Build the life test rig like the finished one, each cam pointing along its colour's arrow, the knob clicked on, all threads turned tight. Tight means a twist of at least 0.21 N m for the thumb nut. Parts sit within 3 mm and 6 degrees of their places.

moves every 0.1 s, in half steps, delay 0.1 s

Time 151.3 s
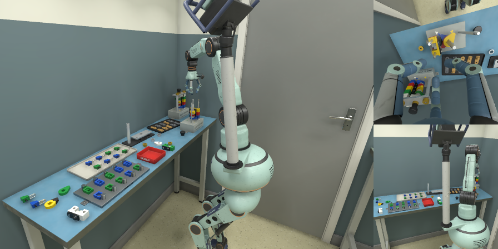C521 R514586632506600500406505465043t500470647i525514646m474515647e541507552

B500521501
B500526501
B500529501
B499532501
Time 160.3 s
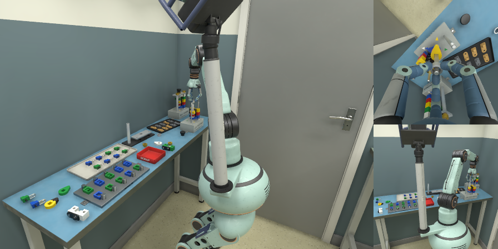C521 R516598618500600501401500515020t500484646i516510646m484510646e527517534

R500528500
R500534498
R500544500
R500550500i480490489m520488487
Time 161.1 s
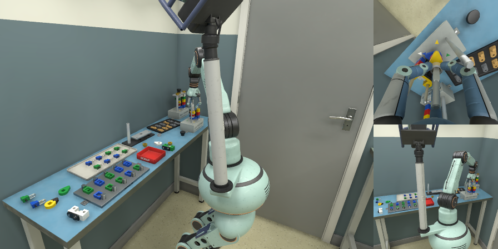C521 R516612618500600501401500515020t500484646i516510646m484510646e526520537

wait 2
Rt500508497i490494496m511494495
Rt500499500i499500500m501500500
Rt500498500i502501500m498501500
R500498500t500496500i503502500m497502500
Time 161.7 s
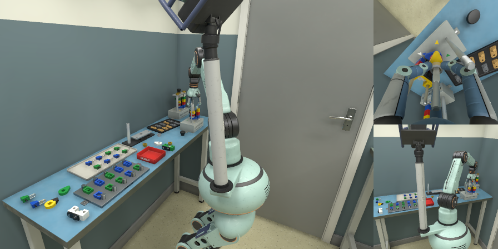C521 R516612618500600501401500515024t500482647i518511647m482511647e526520537

Rt500496499i503502499m497502499
Rt500497500
Rt500496500
Ri501500501m499500501
hold
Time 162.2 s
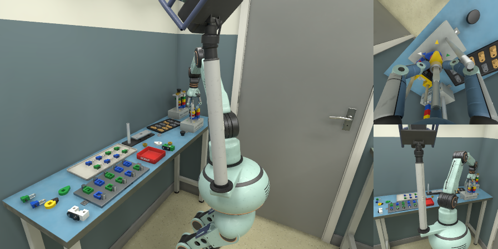C521 R516612618500600501401500515031t500477646i520513646m479512646e526520537

R500498500
R500496500
R500496500
R500490500
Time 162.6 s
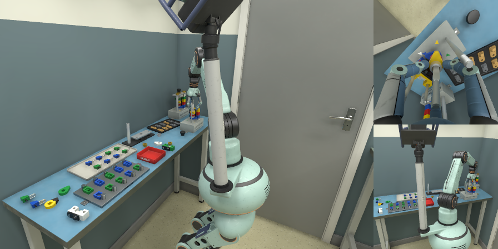C521 R516611618500600501401500515033t500476646i521512647m479512647e527520537

R500480500
R500460500t500492500i507504500m493504500
R500436500
R500422500
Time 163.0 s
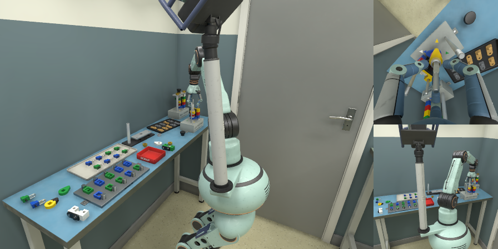C521 R516603618500600501401500515042t500470646i525515647m475514647e527518535

R500418500
R489436485498504500500
R469462460500512500500
R449488430500520500500
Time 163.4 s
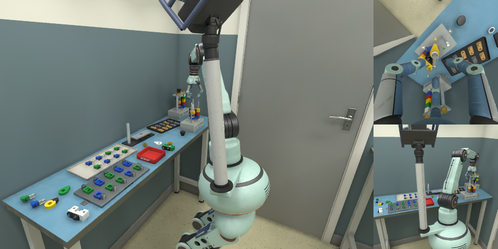C521 R513589614500600501402500519048t500468646i528516647m472516647e527514529

R433502407500526500500
R426512397498530500500
R424516393498532502500
R422518392498532502500
